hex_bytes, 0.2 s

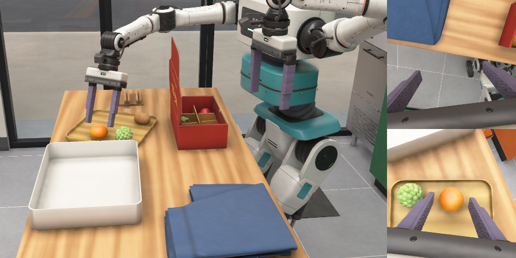R -287 632 1436, -14 92 -36, -92 0 38, 72. L 209 443 1198, 0 100 0, -44 0 90, 128. Base. Camera 691, 1 41 91, 100 -3 0

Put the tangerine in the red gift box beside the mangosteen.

7B78048AC8008008006FB800800800800800800000800800800
